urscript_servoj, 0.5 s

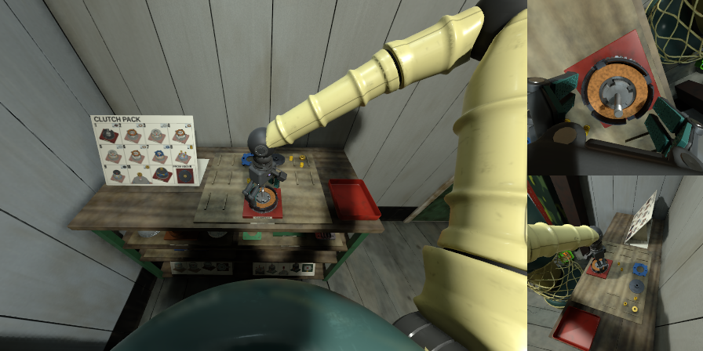R joints 130 26 47 126 -70 -54 40, 557 -45 874, 0 0 -100, -64 77 0, 112. Torso joints 544. Base. Head -5 45. Camera 131 -8 1395, 71 -7 -71, -9 -100 0
servoj([2.2641, 0.4578, 0.8276, 2.2036, -1.2213, -0.9394, 0.6982])
rq_move(1)
set_torso([0.544])
set_base([0.000, 0.000, 0.0000])
set_head([-0.0945, 0.7826])

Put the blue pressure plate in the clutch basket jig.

servoj([2.1590, 0.4418, 0.8881, 1.9677, -1.1824, -1.0369, 0.2818])
set_torso([0.545])
set_base([0.000, 0.000, -0.0002])
